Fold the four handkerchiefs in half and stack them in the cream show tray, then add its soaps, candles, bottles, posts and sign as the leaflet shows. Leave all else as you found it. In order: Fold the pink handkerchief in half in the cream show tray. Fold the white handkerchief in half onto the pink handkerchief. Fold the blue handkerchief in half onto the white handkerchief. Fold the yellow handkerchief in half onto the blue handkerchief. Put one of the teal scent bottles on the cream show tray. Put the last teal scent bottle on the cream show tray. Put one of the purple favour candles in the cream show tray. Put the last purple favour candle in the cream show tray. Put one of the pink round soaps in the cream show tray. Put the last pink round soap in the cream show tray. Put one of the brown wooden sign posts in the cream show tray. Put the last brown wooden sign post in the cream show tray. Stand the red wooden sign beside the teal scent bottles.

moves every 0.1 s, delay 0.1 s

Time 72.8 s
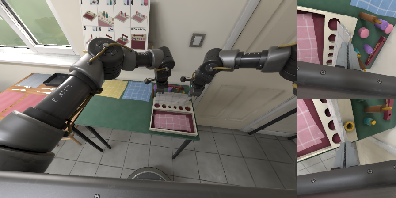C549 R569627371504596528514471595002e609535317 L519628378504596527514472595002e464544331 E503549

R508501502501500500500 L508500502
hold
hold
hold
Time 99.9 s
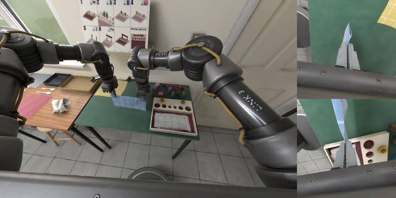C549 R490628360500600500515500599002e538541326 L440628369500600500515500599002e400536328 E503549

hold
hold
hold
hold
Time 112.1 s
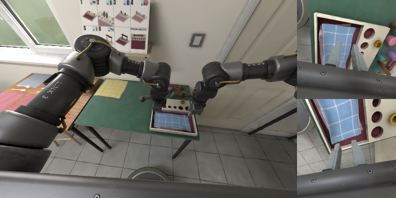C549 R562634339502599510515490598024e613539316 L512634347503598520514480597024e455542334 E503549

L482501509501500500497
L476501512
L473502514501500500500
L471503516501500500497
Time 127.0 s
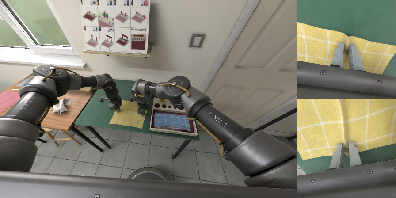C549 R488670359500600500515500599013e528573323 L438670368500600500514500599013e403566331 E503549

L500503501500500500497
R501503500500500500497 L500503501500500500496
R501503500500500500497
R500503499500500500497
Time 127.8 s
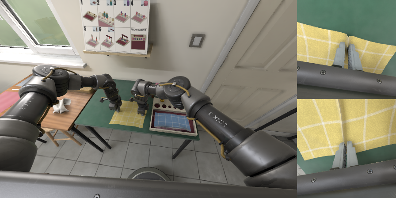C549 R488670359500600500515500599005e528573323 L438670368500600500514500599004e403566331 E503549

L500503501500500500504
R501503500500500500505
hold
hold
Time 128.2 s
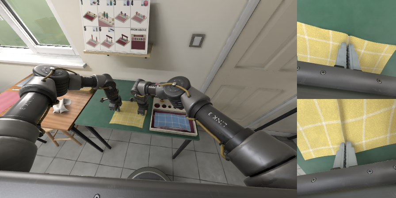C549 R488670359500600500515500599002e529573323 L438670368500600500514500599004e403566331 E503549

R500503500499500500495 L500502500500500500495
hold
hold
hold
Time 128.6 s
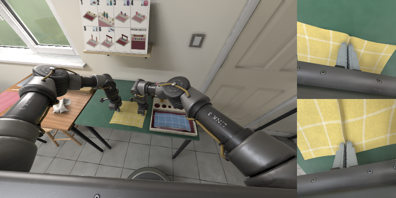C549 R488670359500600500515500599002e528573323 L438670368500600500514500599002e403566331 E503549

hold
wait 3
R501499500 L500498501
R501494500 L500494501
R501488500 L500488500
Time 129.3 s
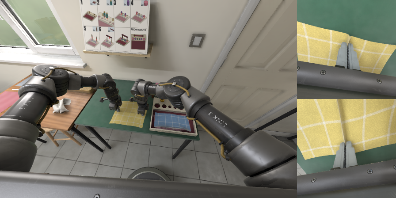C549 R488670359500600500515500599002e529573322 L438670368500600500514500599002e403566331 E503549

R500484499 L500484499
R500480499 L500480499
R500479500 L500479500
R500477500 L500477500
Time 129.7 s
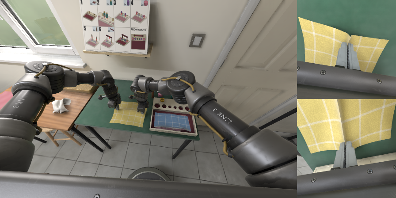C549 R488663359500600500515500599002e531568324 L438662367500600501514499599002e401561331 E503549

R501476500 L500476500e497480500
R500474500 L500474500
R500473499 L500473500
R500474499 L500474500
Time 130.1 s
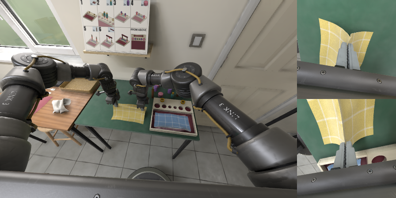C549 R488651359500600500515500599002e534559326 L438651368500600501514499599002e399552330 E503549

R501474500 L500474500
R500474500 L501474500
R500475500 L501475500
R500476500 L500477499
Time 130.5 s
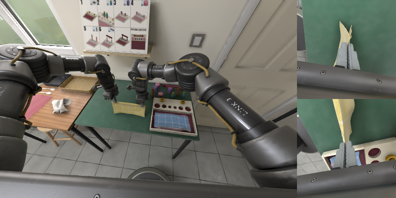C549 R488641359500600500515500599002e536553326 L438641367500600501514499599002e398547329 E503549

R501478500e500478498 L500478500
R501481500 L500480500
R500483499 L500483500
R500486499 L500486500
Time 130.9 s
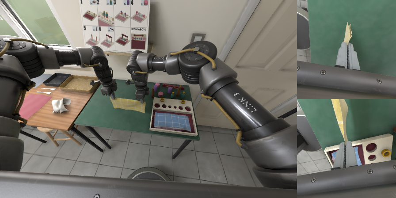C549 R488631359500600500515500599002e536544326 L438631368500600501514499599002e397541328 E503549

R500490500 L500490500
R500494500 L500494500
R500498500
hold
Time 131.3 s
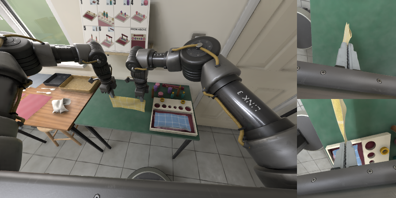C549 R488628359500600500515500599002e537541326 L438628367500600500514500599002e397538327 E503549

hold
hold
hold
hold
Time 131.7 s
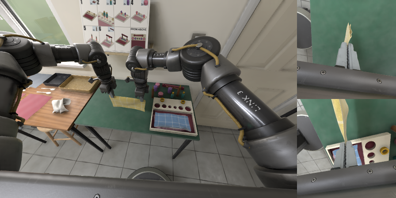C549 R488628359500600500515501599002e537541325 L438628367500600500514500599002e397538327 E503549

hold
hold
hold
hold
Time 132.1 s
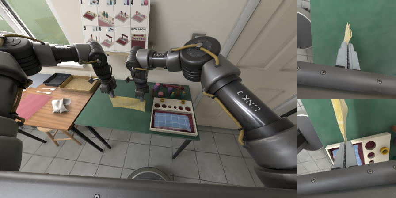C549 R488628359500600500515501599002e537541325 L438628367500600500514500599002e397538327 E503549

hold
R507500500501500500500 L506499500e505495501
R513499501 L512499501501501500500
R517498502502500500500 L517498501
R519498502 L520498501502500500500
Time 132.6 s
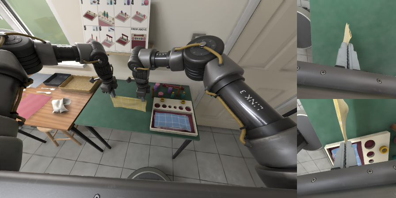C549 R491628359500600501515500599002e540541326 L441627368500600501515499599002e399537328 E503549

R521498502502500499500 L520498501
R521498502502500499500 L521499501502500499500
R523498503503500499500e522491502 L523499502503500499500
R525499503e523486500 L525498502503500499500
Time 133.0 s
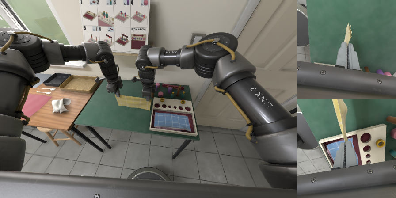C549 R499627360501600504515496599002e549539328 L449627368501600503515497599002e404537330 E503549

R526499502502500500500e524488500 L526498502503500500500
R527499502503500500500 L527499503503500500500
R528498504503500500500 L528499503503500499500
R529499504503500499500 L529499503503500499500
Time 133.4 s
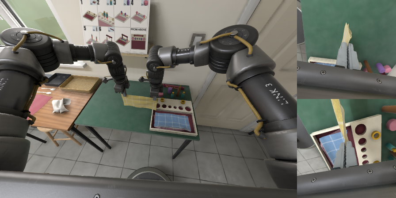C549 R510627362501600508515492599002e559535328 L460627370501600508515492599002e412537332 E503549

R530499504503500499500 L529499503503501499500
R530499504503500499500 L530499503503501500500
R531499504503500499500 L530499503503500500500
R531500504503500499500 L531499504503500499500
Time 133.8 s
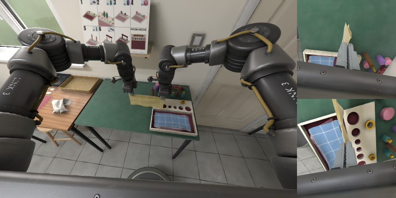C549 R524626364502599513515487598002e574534328 L474626371502599512515488598002e424538334 E503549

R530500504503500499500e525495495 L530500504503500499500
R530500504503500499500 L530500504504500499500
R530500505503500500500 L530500504504500500500e528499500
R530500505503500500500e529504494 L530500504503500500500e529499499
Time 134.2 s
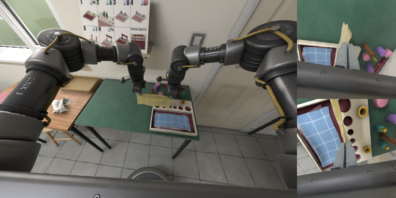C549 R535626365503599517515483597002e582532326 L485626373503599516515483597002e432539335 E503549

R530501504503500499500 L529500504503500500500e528502499
R530501504503500499500 L529501504503500499500e525502498
R527501505503500499500 L527501504503500499500e526504498
R526501505503500499500 L526501504503500499500e525503497
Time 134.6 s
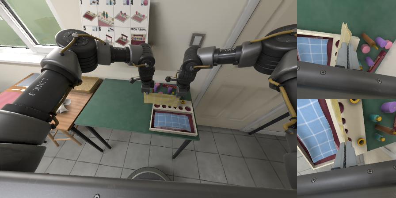C549 R548626367503598521514479597002e593533323 L498626374503598520515479597002e444539335 E503549

R526501505503500500500 L526501504503500499500e525503496
R525501504503500500500 L525501504503500500500e525506496
R524501504 L524501504503500500500e523504495
R522502504502500499500 L522502504503500499500
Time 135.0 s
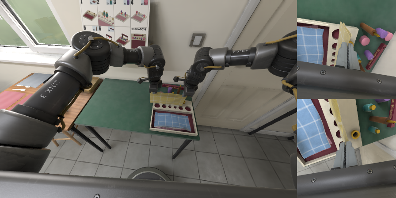C549 R561627370504597526514474596002e603534320 L511627377504597524515475596002e458541333 E503549

R520502504502500500500 L519501504
R518501504502500500500 L518501503502500500500
R517501503502500499500 L517501503502500500500
R514501502502500499500 L515501502502500500500
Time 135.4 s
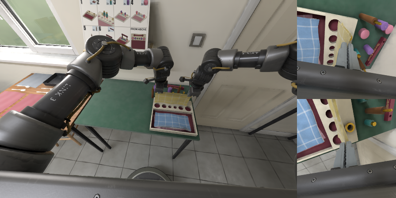C549 R569628372504596528514472595002e610535317 L519627378504596527515472595002e467543330 E503549

R508500501 L508500501
R502500501 L502500501
hold
hold
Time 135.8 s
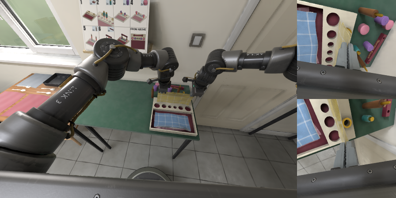C549 R572628372505595529514470594002e611535316 L522628379504596529515471595002e469544329 E503549

hold
R500503498 L500503498
R499506496 L499506496
R499507494 L498509495
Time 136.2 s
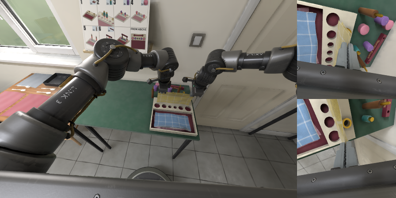C549 R572629372505595529514470594002e611536316 L522629379504596529515471595002e468544330 E503549

R498508494500500501500 L498509494
R499509494 L498509493501500500500
R499509493 L499509493
R499510491 L499510492
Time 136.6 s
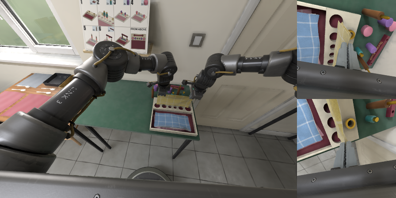C549 R572632369504595529514470594002e612539316 L522632376504595529515470594002e467546331 E503549

R498510491 L498511491
R498510491 L498511490
R498511489 L498511490501500499500
R498511488501500500500e501504500 L498511489
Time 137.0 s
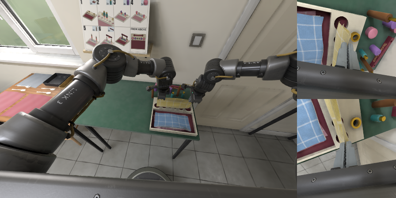C549 R571636366504596529514470594002e613541316 L521637372504595529515470594002e465548331 E503549

R498511487502500500500 L498511487501500500500
R498510487 L498510487501500500500
R498510486501500500500 L498510486501500500500
R498509486502500500500 L498510486502500500500
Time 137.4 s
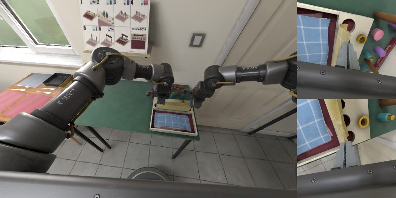C549 R570642360504595531514469594002e614544316 L520642367505595531514468594002e462552332 E503549

R498509485502500499500 L497509485502500500500
R497509485502500499500 L497508484502500500500
R497508484502500499500 L497508484502500500500
R497507484502500500500 L497508484502500499500e499502501
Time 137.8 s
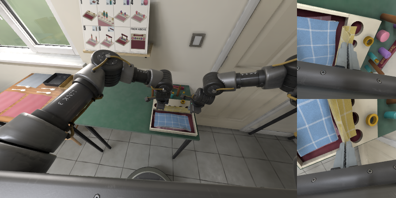C549 R569645354505594534514466593002e615546316 L519645361505594534514466593002e461553333 E503549

R498507483502500500500 L497507484503500499500
R498508484503500500500 L497507484503500500500
R497508484503500499500 L497508484502500500500
R497508485502500499500 L498508485502500500500
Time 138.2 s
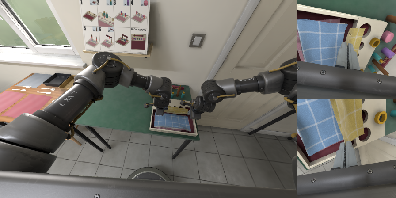C549 R568649347505592538514462591002e615550316 L518649353506592538514462591002e461556333 E503549

R497508485502500500500 L498508485502500500500
R498508485502500500500 L498508485502500500500
R499509486502500500500e501515500 L498508486502500500500
R498508487502500499500e499517502 L498509486502500500500
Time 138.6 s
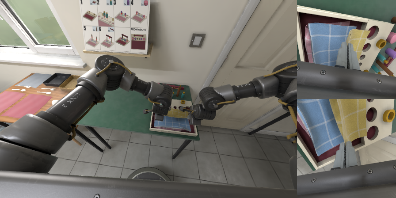C549 R567653340506591541514459590002e615555316 L517653347506591541514459590002e463559332 E503549

R498508487502500499500e495514502 L497509487502500500500
R497507488e494510503 L497507488
R498508487502500500500e495509503 L498507488501500499500
R498506489 L498506488502500499500
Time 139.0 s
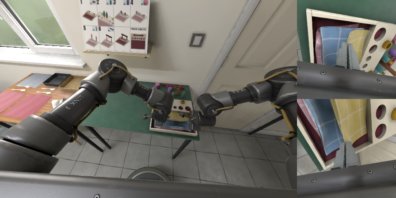C549 R566656335506590543513457589002e613559317 L516656342507590543514457589002e464561332 E503549

R498506489501500500500 L498507489
R498505490501500500500 L499505490501500500500
R499505491 L499505491501500500500
R499505492501500499500 L498505491
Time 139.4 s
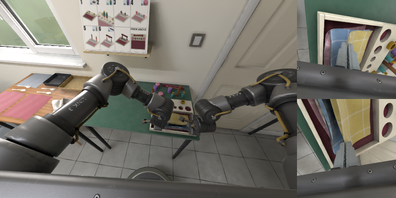C549 R566658330506589545514455588002e610562319 L516659337507589545514455588002e466564331 E503549

R499504492 L499504493501500500500
L499502496
hold
R500500500
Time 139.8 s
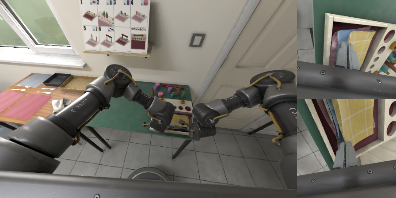C549 R565660328507589545513454588002e608564320 L515660335507589546514454588002e467565330 E503549

hold
R500501500
R499503498 L499503498
R499505497501500500515 L499505497500500500514
R500503500501500500511 L500503499500500500511
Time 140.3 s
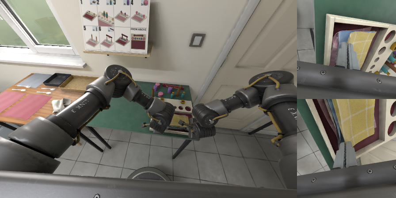C549 R565661327507589546513454588002e607565320 L515661334507589545514454588002e467566330 E503549

R501500503500500500520 L501500503501500500520
R501498503 L501498504
R500498503500500500511 L500498503500500500508
hold
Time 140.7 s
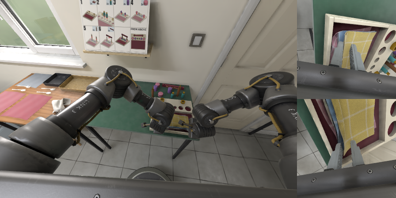C549 R565661328507589546513454588024e608565319 L515661335507588546514453587016e467566330 E503549

hold
hold
hold
R500498499 L500498499e503495499
R500495498 L500495498
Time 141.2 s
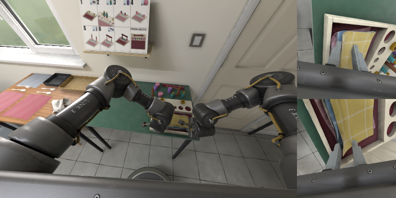C549 R565661329507589546513454588024e608564319 L515661335507589546513454588024e467565330 E503549

R500490496 L500491496
R499486495 L499487495
R499483496498500500500 L499484496498500500500
R500482499496500500500 L499483498496499501500
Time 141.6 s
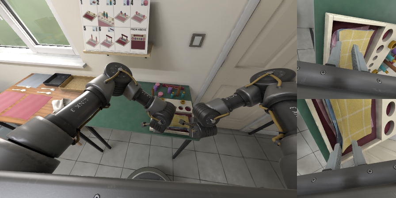C549 R565656327506589545513454588024e607560321 L515657334507589546514454588024e467561331 E503549

R500482501493500501500 L500483500494500501500e496477503
R501482503492501501500 L501482503492500502500e496473502
R501482504491500501500 L501482504492500502500e493477502
R499482505491500501500 L500482505493500501500e492482502
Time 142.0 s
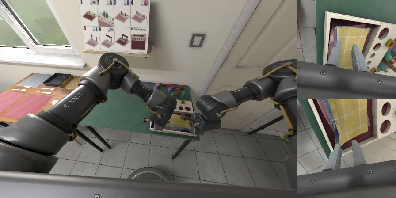C549 R565648328506593536514463592024e612550318 L515649334505593537514463592024e465551331 E503549

R498483508491500502500 L498483508494500501500
R497483510491500502500 L498483510494500501500
R496485512492500501500 L497484512494500501500
R496486513492500501500 L496484514495500500500
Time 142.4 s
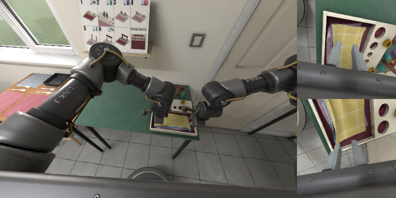C549 R565641331504597524515476596024e615543315 L515642338504596528515471595024e461546332 E503549

R495487513493500501500 L495486515496500500500
R495488514494500501500e497487500 L495487515496500501500
R496490513494500501500 L496489514496500501500
R497492511495500501500 L497492512497500500500
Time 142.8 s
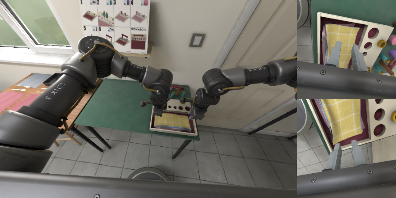C549 R563636337502599514515486598024e613538315 L513636344503597522515478596024e456542333 E503549

R498496506 L498495507
hold
hold
hold
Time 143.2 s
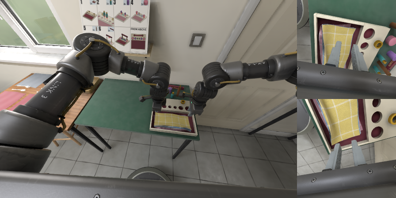C549 R562634339501599510515490598024e613537315 L512634347503598520515480597024e455541333 E503549

hold
R494505500499500500476 L490500498499500501500
R488510501498500500500 L479500497498500501504
R484514501497500500500 L472499496
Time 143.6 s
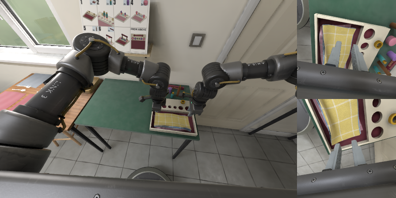C549 R560636339501600509515490598024e610539318 L509634346502598519515481597024e451541334 E503549

R483516501497500500500 L468499495498500500504
R484519499496500501500 L465498494497500500500e469494502
R486521498496500501500 L463498493497500500503
R489524497496500501500 L460498493497500501500
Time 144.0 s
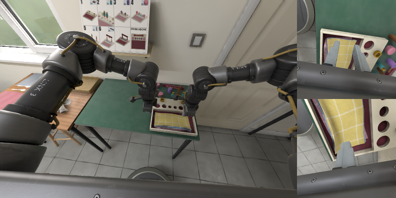C549 R555642339501600505515495599000e605543321 L498633344502599517515483597031e441540335 E503549

R490524497497500500500 L457498493497500501504
R492524497498500500500 L454499492497500501500
R494524496e493516504 L454498492497499501503
R496522494e495514503 L454498492497499501500
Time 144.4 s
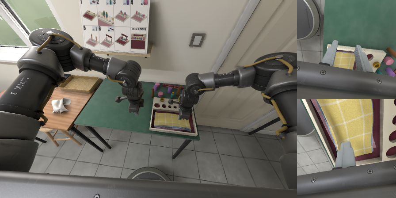C549 R550652338500600500515500599000e600551324 L479632341502599513515487598038e423538334 E503549

R497518494 L454498492496500501504
R499515493 L453498491496500501500e454497487
R498511492 L453498492497500500503e456495483
R498509491 L455498492497500500500e458498482
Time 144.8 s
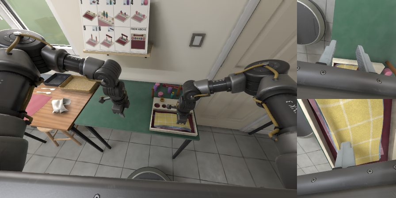C549 R549661336500600500515500599000e598557325 L459632337501600508514492599045e404538330 E503549

R499508491 L456498492497500501503e460500481
R499507492 L459498493497500501500e463499480
R499507491 L461499493497500501500
R499504492 L465498494498500501500
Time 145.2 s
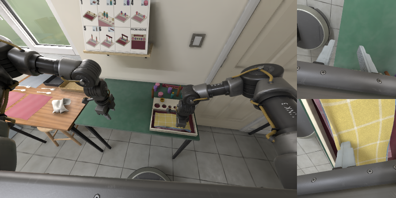C549 R548665332500600500515500599000e598561325 L439631334500600504515496599051e383537319 E503549

R500503494 L468498494498500501504
R500502496 L472499495498500501500
R500501497 L476499496498500500500
L486499498
